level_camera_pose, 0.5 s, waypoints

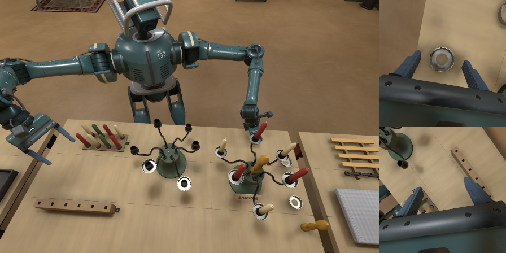R -430 533 261, 38 90 -20, -48 0 -88, 85. L 370 805 494, 43 90 -2, -5 0 -100, 85. Base. Camera 846, 1 83 56, 100 -1 0
R393633315538590480452500412085 L592701374543590498495500400085 B500500500

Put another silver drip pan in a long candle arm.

L593708373543590497495499400049
